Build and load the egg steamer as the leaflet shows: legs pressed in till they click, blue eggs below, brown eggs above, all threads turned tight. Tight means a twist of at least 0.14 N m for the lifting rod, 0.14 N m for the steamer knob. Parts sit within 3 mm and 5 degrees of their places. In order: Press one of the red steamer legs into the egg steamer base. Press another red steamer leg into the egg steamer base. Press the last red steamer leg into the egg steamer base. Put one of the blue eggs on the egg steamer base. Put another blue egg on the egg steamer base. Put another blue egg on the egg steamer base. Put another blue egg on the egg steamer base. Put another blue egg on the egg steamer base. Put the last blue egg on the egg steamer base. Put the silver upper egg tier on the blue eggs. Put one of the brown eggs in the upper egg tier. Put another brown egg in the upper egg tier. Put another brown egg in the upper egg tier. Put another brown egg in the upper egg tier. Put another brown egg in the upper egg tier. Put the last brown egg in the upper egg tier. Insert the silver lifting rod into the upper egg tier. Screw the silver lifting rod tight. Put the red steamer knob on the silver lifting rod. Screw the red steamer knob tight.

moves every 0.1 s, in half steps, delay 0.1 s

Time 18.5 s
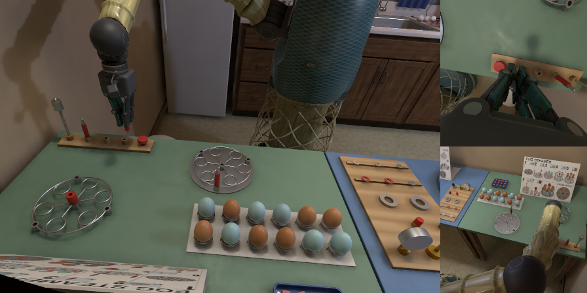C538 R437606410499600500401499511008e451497518

R608498481502474499500e520482477
R608500481499474498500e521482474
R608500481499474498500e521484472
R607500480499474498500e523486468
R607500480502474499500e524488465
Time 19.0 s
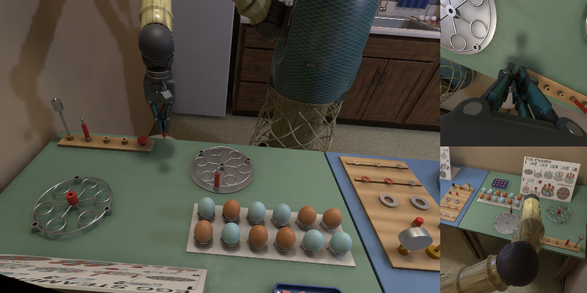C538 R466606405499600500401499487008e457491511

R607502482502474499500e526488461
R607502482499474498500e527490460
R608502481499474498500e529490458
R607502480500474500500e534492455
R607502480500474500500e535492454
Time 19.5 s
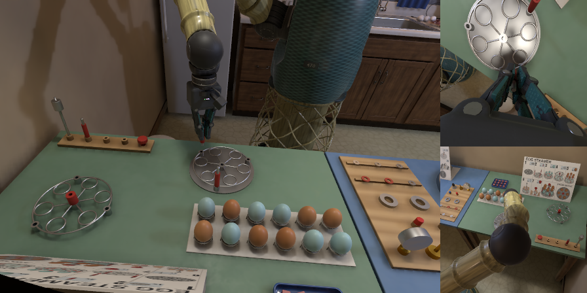C538 R496607400499600500407499463008e465488500

R606502481499476498500e537494452
R604502482500478497500e538494451
R601504482500480497500e540496450
R588504484499484498500e536498458
R569504488500488500500e529498466
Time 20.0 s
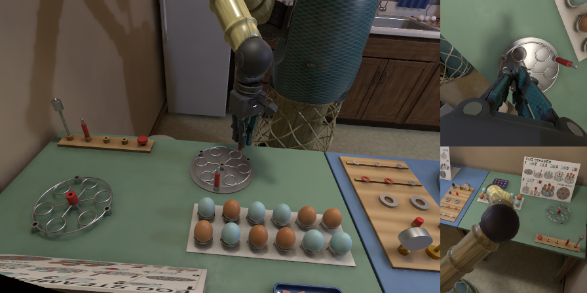C538 R524608395500600500417500444008e477485486

R547502492e520500477
R528502494499496498500
R513500498
hold
hold
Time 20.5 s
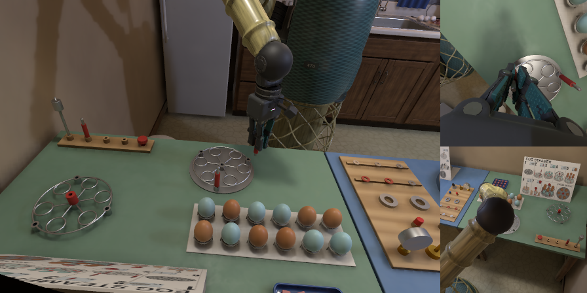C538 R533608393500600499420500440008e482485481

hold
R496504505
R493510510
R488520517
R486526521501500502500
R489528518
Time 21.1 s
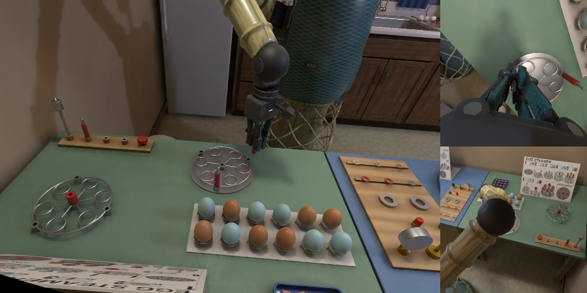C538 R531611395500600499420500440008e481486481

R493526510
R496520505
R500516503
hold
R500504500
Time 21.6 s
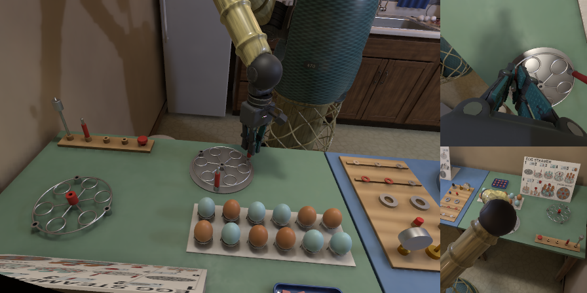C538 R529617398500600500420500440008e480487480

hold
hold
hold
hold
R501506502
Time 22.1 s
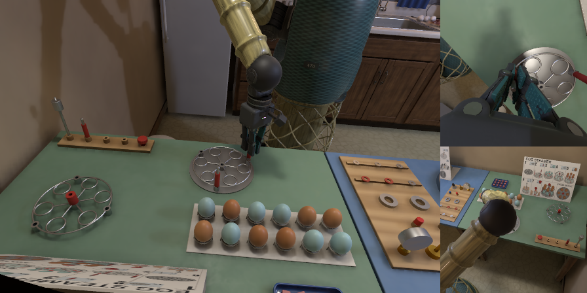C538 R529618398500600500420500440008e480487480

R500514500e495510494
R500518500
R500516500
hold
R501510502
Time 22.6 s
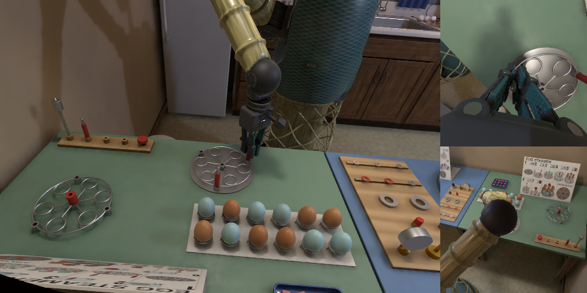C538 R529620398499600500420500440008e480489479

hold
hold
R501506502
R501504502
R501500502
R501496502
hold
hold
hold
R500498500
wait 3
R500498500500500500522
hold
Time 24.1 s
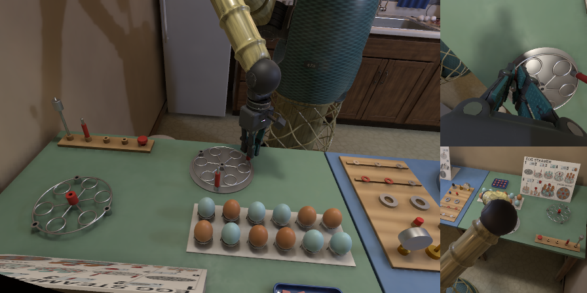C538 R529620398500600500420500440008e480489479

hold
R501500502
R503496500
R502486499
R500470500
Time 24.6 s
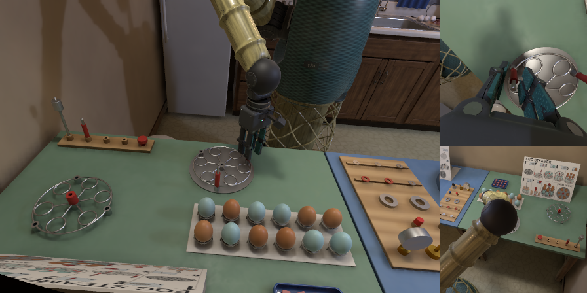C538 R529619398500600500420500440030e480488479

R498452501
R491440504498500501500e491478534
R479440508
R458452514
R434464519502502499500
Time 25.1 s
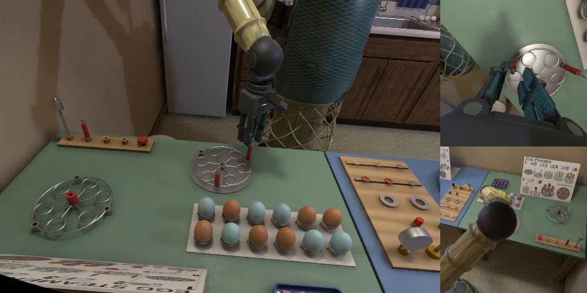C538 R527607399499600499420499440030e478483487

R414476522502506499500e454506562
R401486524500510500500e450512563
R394494525500514500500e454514559
R394498522501518502500e461512554
R396502521501520502500e464514549
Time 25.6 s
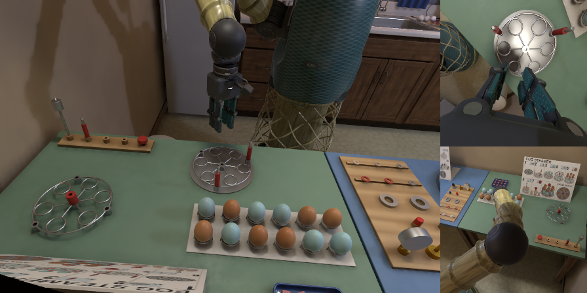C538 R503601405500600499416500446030e466484504

R394502519501524502500e469514546
R393502518501526502500e472514543
R393502518498526501500e474516539
R395504516500526503500e476516535
R394504515501526502500e479518528
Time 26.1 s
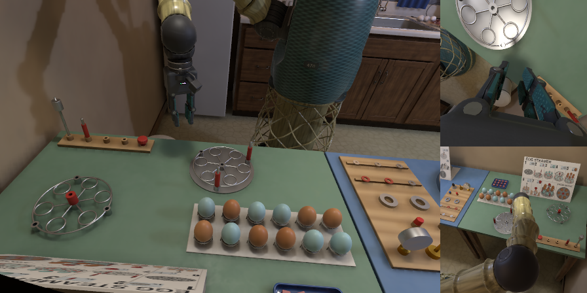C538 R474602410500600499406500465030e457489516

R392504513501526502500e480520523
R391504512501526502500e481520522
R393504510498526501500e482520516
R392504509498526501500e486520511
R393502508501526502500e486522505
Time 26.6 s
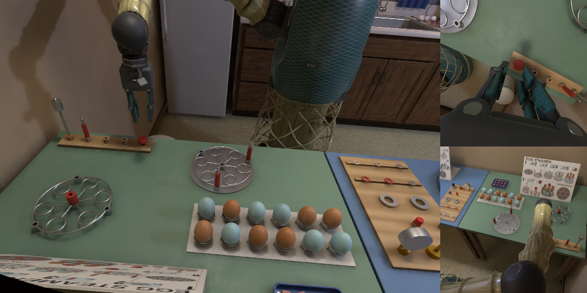C538 R444603414500600500401500490030e451495523

R395504506501526502500e486524498
R392502503500526503500e488524494
R394502502500524503500e490526487
R402502499500520503500e491526482
R418502497498516501500
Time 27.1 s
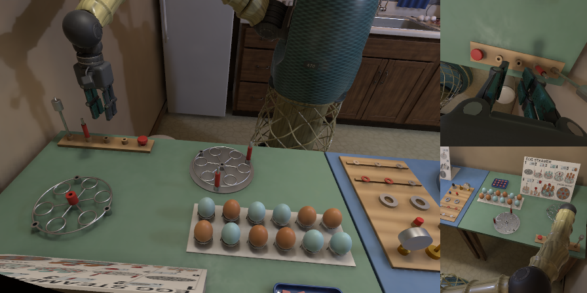C538 R414604415500600500401500514030e447502523

R438500494498512501500
R461500494501508502500
R479500496501504502500
R493498498
hold
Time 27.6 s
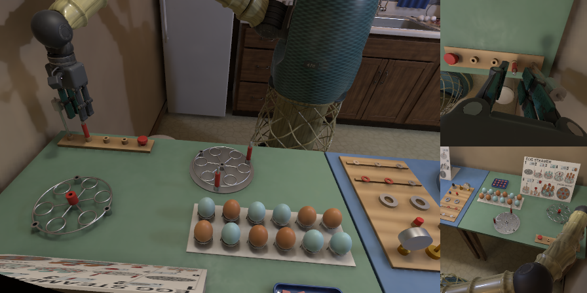C538 R398605414500600500403500524030e446507518

hold
hold
hold
R503504500
R503514500
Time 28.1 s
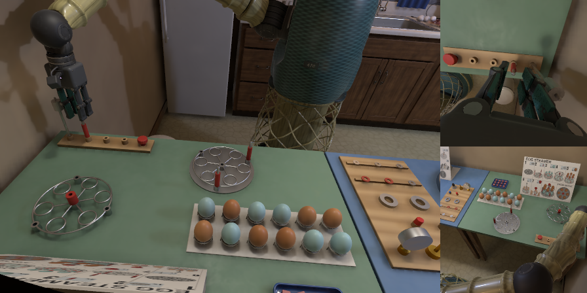C538 R398605414500600500403500524030e446507518

R501528502
R501540502
R501544502e492520496
R502542499e494520495
R502532499e496516498
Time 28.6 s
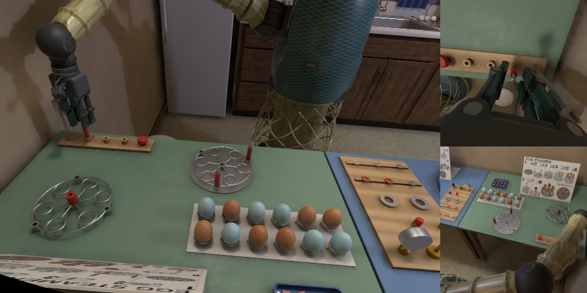C538 R398613415500600500403500524030e445510516

R502518499
R501506502
hold
hold
hold
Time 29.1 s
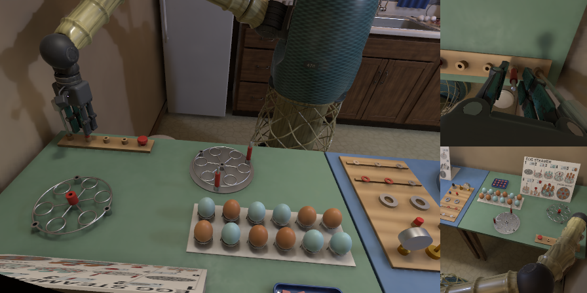C538 R398618415500600500403500524030e444513516

R502498499500500500470
hold
hold
hold
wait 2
R503494500498504501500
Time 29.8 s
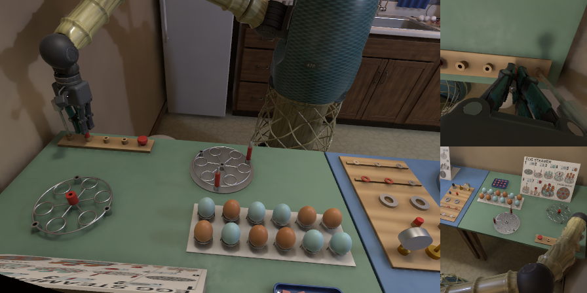C538 R398618415500600500403500524008e444513516

R501484502498510501500
R503468500500518500500
R506456498500526500500
R519456498501532502500
R538466497503534500500
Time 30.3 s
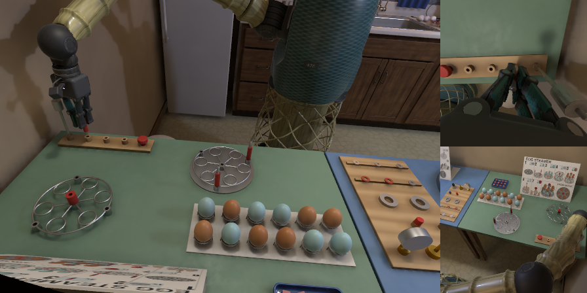C538 R399611415499600499408500539008e445509517

R562476493502534499500e519462498
R584486489500536500500e523458500
R602492489500536500500e529452496
R609494488502534499500e535450486
R612494486500534497500e538450481
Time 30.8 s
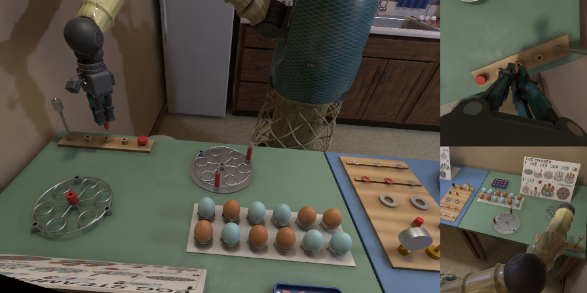C538 R420607412499600500426499567008e452497516

R610498487499536498500e540452477
R610500487500536500500e544454472
R612500486502534499500e549454468
R612500486502534499500e552456463
R609500486499536498500e557456462
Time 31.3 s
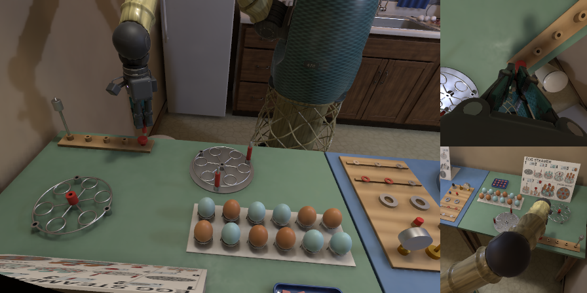C538 R450607409499600500452499588008e464484509

R608502487499536498500e560458460
R608502487499534498500e563462458
R599502488500534500500e563466460
R583502490502534499500
R561502492500530497500
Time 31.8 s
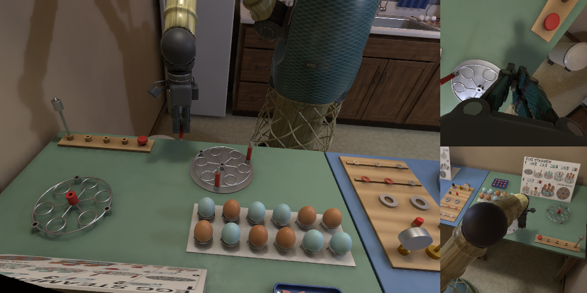C538 R478608406499600500484499599008e482472498

R538504494499522498500
R520502497500512500500
R507500500500504500500
hold
R500500500
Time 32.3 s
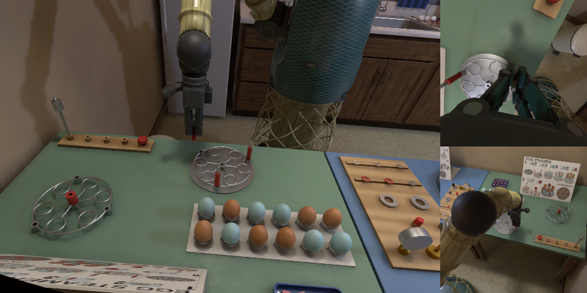C538 R486608405499600500498500600008e490469493

hold
R504502499
R508506501
R516514501
R524524499
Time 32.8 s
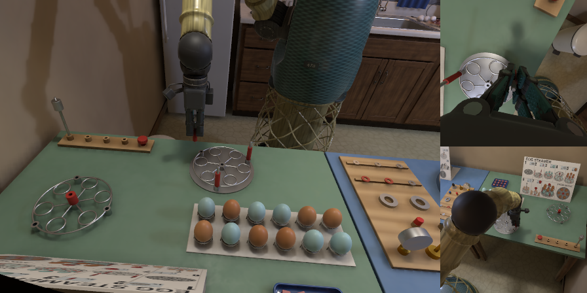C538 R487609405499600500498500600008e490469492

R526528498499500498500
R520526500e499512486
R508522501e496512488
R503520500e497510490
R502514499e498506491
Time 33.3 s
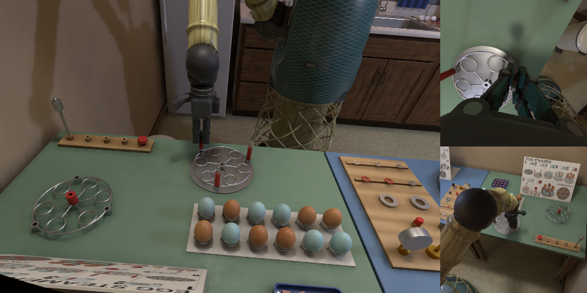C538 R491616405500600500498500600008e492471488

Re500502497
hold
hold
hold
R500506500
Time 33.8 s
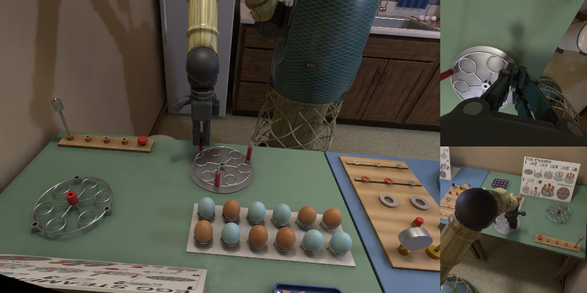C538 R492618404500600500498500600008e491472487

R501514502
R502518499
R502516499
hold
hold
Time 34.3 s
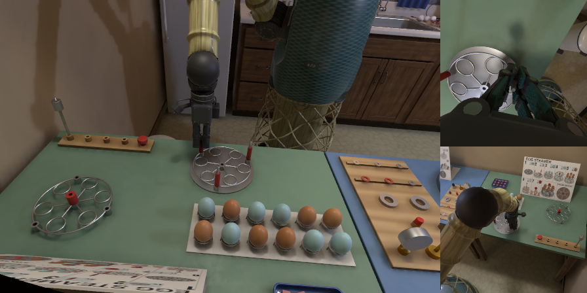C538 R492620404500600500498500600008e492473485

R500506500
R500504500
R502500499
R502496499
hold
hold
R500498500500500500500
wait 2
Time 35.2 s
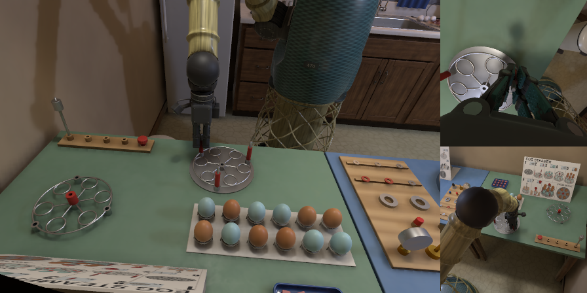C538 R492620404500600500498500600008e492473485

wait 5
R500500500500500500522
hold
hold
hold
R503496500500500500523
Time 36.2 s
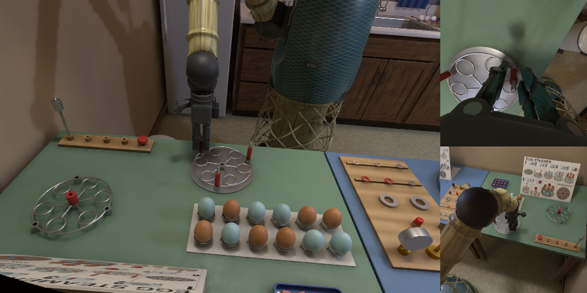C538 R491620404500600500498500600030e492473485

R503488500
R503474500
R500456500
R500442497
R502432493e502476533
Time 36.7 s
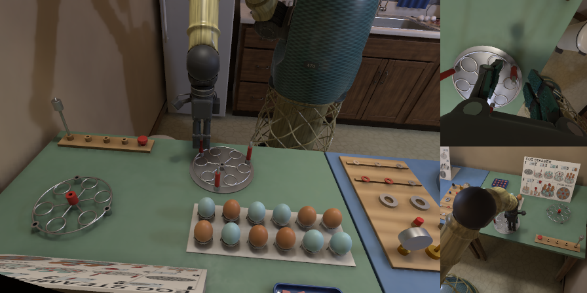C538 R492614404500600500498500600053e493470488

R505430484e503480528
R506444468
R508462451
R512484429
R514498412e514532439
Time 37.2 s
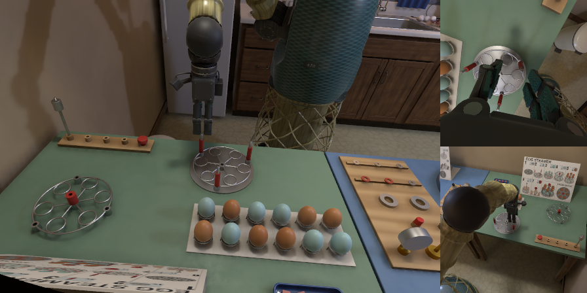C538 R493599398500600500498500600053e495466492

R515512404e513544428
R514518399e515552424
R514524399e517558422
R513528400e518562424
R510530403e519564426
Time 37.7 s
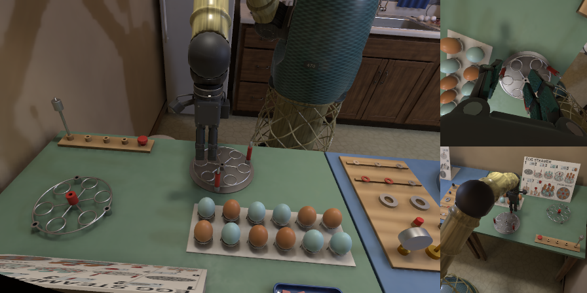C538 R497601372500600501498499600053e499478472

R508530407e520566433
R504526422e515560444
R503522440
R501516462
R502512479
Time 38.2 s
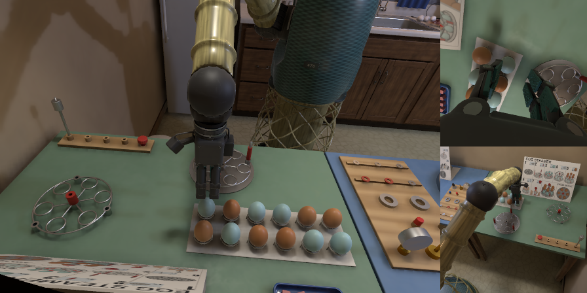C538 R498609349500600501498499600053e504495455

hold
R499500498
hold
R500500500
hold
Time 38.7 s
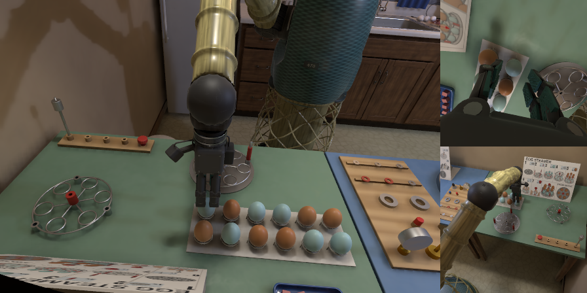C538 R498610346500600500498500600053e505497453

hold
R500504500
R500510500
R500524500
R500538500
R500548500
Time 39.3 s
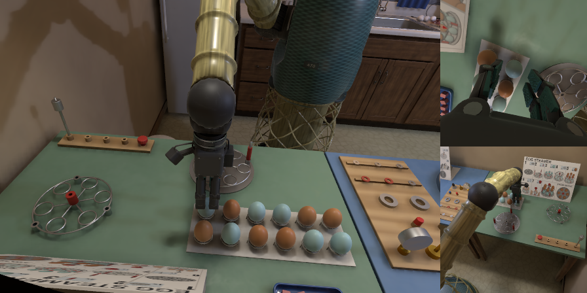C538 R498613346500600500498500600053e505499452

R500548500
R500538500
R500526500
R500512500e494508499
Re494504502
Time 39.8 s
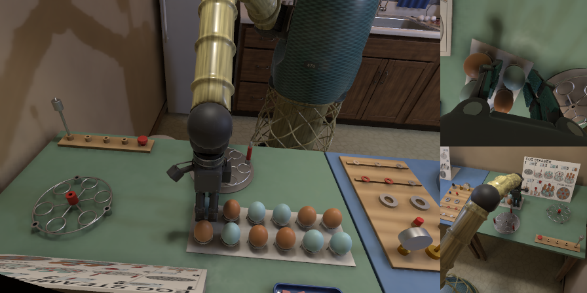C538 R498624346500600500498500600053e505504449

hold
hold
R503500500500500500486
hold
hold
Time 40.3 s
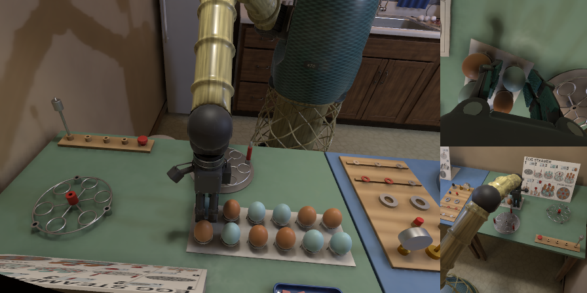C538 R498625346500600500498500600052e504505449

hold
hold
R500494500
R500486500
R501470504
R502452509500502500500
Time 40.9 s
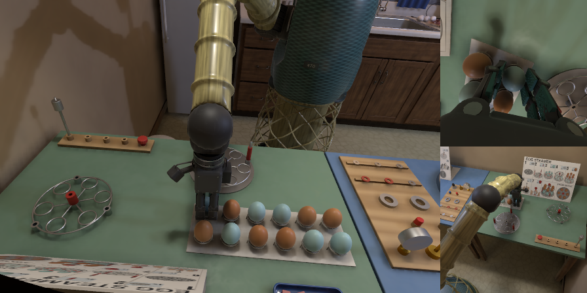C538 R498624346500600500498500600041e504504450

R502438526500504500500
R506432548500504500500e493432548
R506434568500506500500e490422560
R507444582500506500500e492422566
R508460594502506499500e494426569
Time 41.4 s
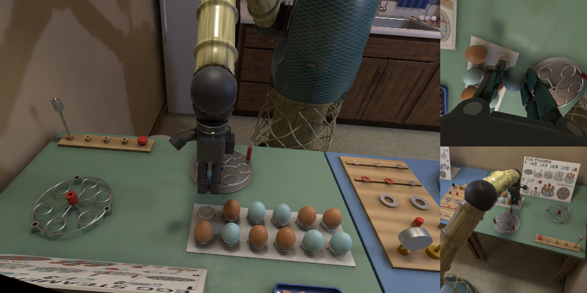C538 R499608356500600499502501600041e504489460

R509472598502508499500e496432568
R508482601503508500500e496438568
R508490604503506500500e496444565
R510496603502506499500e500450563
R509500598502508499500e502456559
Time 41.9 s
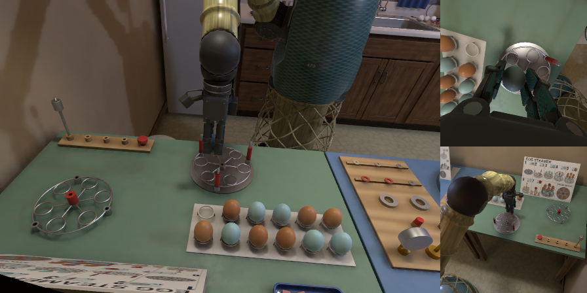C538 R501601383500600499508501600041e502470479

R508504587503506500500e502466549
R506506571503506500500
R504506552
R502504533500502500500
R502502516
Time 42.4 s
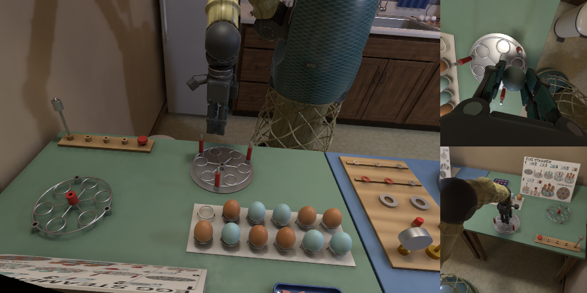C538 R503602404500600499513501599041e503461491

R501500504
hold
hold
R501502502
R503508500
